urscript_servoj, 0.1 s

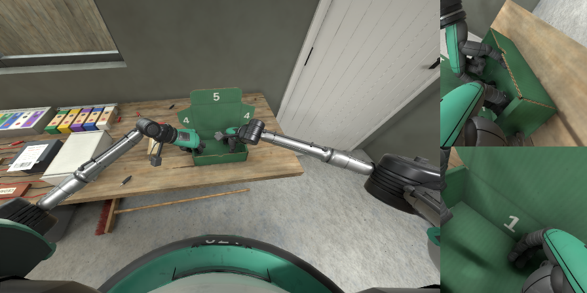R joints 54 36 -77 99 33 -56 58, 492 -31 17, -5 13 -99, 97 25 -1, 44, tips 16 19 124, 23 79 125, 7 77 123, -10 41 65, -21 39 58. L joints 27 43 -39 104 68 -59 -55, 458 117 32, 28 1 -96, -11 99 -2, 7, tips 16 -41 122, 23 -63 124, 6 -63 123, -10 -44 56, -21 -41 51. Torso joints 333. Base. Head 1 50. Camera 93 -1 533, 62 1 -79, 2 -100 0
servoj([0.9494, 0.6233, -1.3441, 1.7283, 0.5758, -0.9788, 1.0170]) # right
rq_move(139) # right
set_thumb([0.016, 0.019, 0.124]) # right
set_index([0.023, 0.079, 0.125]) # right
set_middle([0.007, 0.077, 0.123]) # right
set_ring([-0.010, 0.041, 0.065]) # right
set_little([-0.021, 0.039, 0.058]) # right
servoj([0.4646, 0.7529, -0.6782, 1.8204, 1.1841, -1.0234, -0.9676]) # left
rq_move(236) # left
set_thumb([0.016, -0.041, 0.122]) # left
set_index([0.023, -0.063, 0.124]) # left
set_middle([0.006, -0.063, 0.123]) # left
set_ring([-0.010, -0.044, 0.056]) # left
set_little([-0.021, -0.041, 0.051]) # left
set_torso([0.333])
set_base([0.000, 0.000, 0.0000])
set_head([0.0157, 0.8657])

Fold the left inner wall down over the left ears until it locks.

servoj([0.9312, 0.6208, -1.3553, 1.6982, 0.5687, -0.9556, 1.0153]) # right
rq_move(126) # right
set_thumb([0.015, 0.015, 0.125]) # right
set_middle([0.006, 0.079, 0.125]) # right
set_little([-0.021, 0.040, 0.058]) # right
servoj([0.4050, 0.7827, -0.6117, 1.7553, 1.4284, -0.9453, -1.1908]) # left
rq_move(254) # left
set_thumb([0.021, -0.076, 0.101]) # left
set_index([0.021, -0.046, 0.117]) # left
set_middle([0.005, -0.046, 0.116]) # left
set_ring([-0.010, -0.043, 0.055]) # left
set_little([-0.021, -0.042, 0.051]) # left
set_base([0.000, 0.000, 0.0001])
set_head([0.0168, 0.8644])
